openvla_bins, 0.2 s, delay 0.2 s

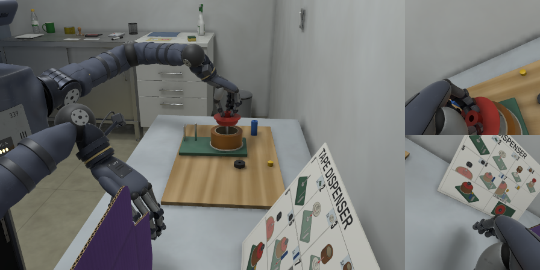R -135 168 716, 1 92 40, 90 16 -40, 96, tips 15 -12 123, 21 106 124, 4 106 125, -13 107 122, -28 104 102. L 83 -75 1197, 3 92 39, -97 12 -19, 17, tips 16 -31 124, 22 -62 125, 5 -66 126, -12 -58 122, -28 -60 109. Base. Camera 556, -1 -92 -40

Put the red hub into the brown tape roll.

128 128 128 128 128 128 255 128 128 128 128 128 128 128 128 128 128 128 128 128 128 128 128 128 128 128 128 128 6 128 128 128 128 128 128 128 128 128 128 128 128 128 128 128 128 128 128
